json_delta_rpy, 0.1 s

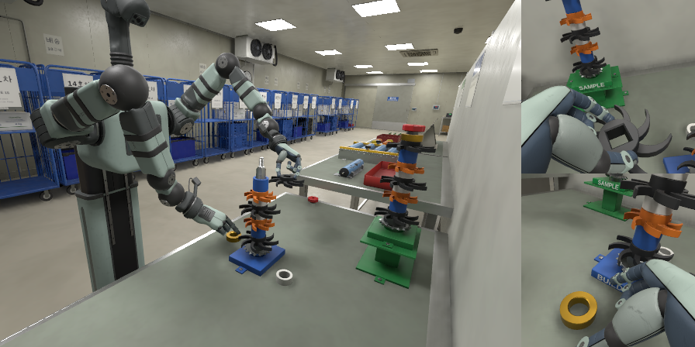R 439 20 52, -1 62 -78, 100 -1 -2, 60, tips 13 -10 103, 13 88 104, 5 36 62, -8 34 55. L 588 152 217, 12 -60 -79, -98 -20 1, 25, tips 13 -13 104, 13 -63 105, 5 -38 53, -8 -35 48. Base. Camera 858 -573 437, -43 86 -27, 89 46 4

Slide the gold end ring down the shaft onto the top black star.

{"right": {"grip": 0.75}, "left": {"position": {"x": -0.8, "y": -8.2, "z": 21.0}, "rotation": {"roll": 0.1, "pitch": 0.1, "yaw": -1.7}, "grip": 0.12}}
